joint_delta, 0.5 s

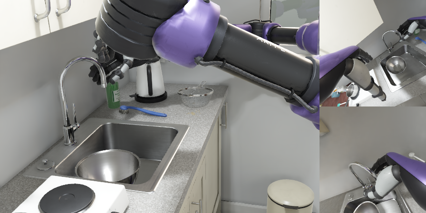R joints 80 56 -74 101 52 -37 104, 956 -280 259, 36 77 -53, 91 -42 0, 100, tips 27 19 218, 37 145 219, 7 145 219, -22 146 213, -48 148 191. L joints 120 23 -80 106 83 -98 82, 663 47 440, 0 0 -100, -100 0 0, 168, tips 26 19 216, 37 -182 218, 7 -183 219, -22 -184 213, -49 -181 180. Torso joints 480. Camera 262 1060 695, 30 -88 -37, -95 -30 -6

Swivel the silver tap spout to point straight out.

R473497521603367402651475t500513500i500486500m500490499r500486500l500487500
